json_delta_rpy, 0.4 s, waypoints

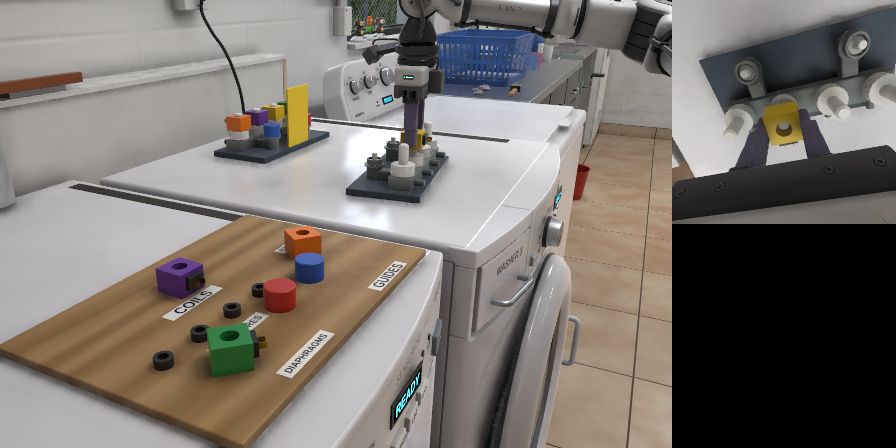R 690 -245 86, -1 0 -100, 14 -99 0, 35. Base. Camera 342 712 317, 43 -83 -36, -89 -46 0

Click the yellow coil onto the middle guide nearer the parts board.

{"arm": {"position": {"x": -0.4, "y": 0.0, "z": -10.1}, "grip": 0.21}, "base": {"forward": -0.1, "left": 0.0, "turn_left": 0.0}}
